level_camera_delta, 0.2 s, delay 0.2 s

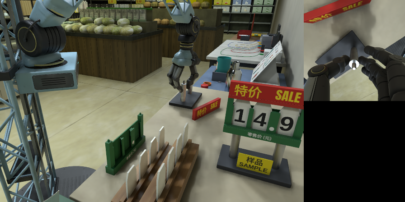R 157 362 1013, -1 100 -1, -92 -1 -39, 19, tips 0 -23 176, 30 32 178, 0 19 180, -30 32 178. Camera 466, 0 40 92, 100 0 0

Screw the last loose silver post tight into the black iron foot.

R500500500500578499485t500508497i500500500m500483494r500500500
